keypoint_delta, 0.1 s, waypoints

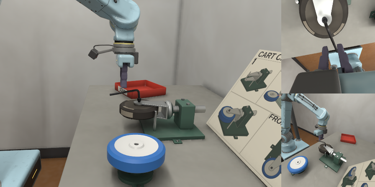R -48 153 663, 0 100 -6, 17 -6 -98, 21. Base. Camera 305, 1 27 96, 100 -4 0

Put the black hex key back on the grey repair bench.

R497501513500501479504492472 B500500500
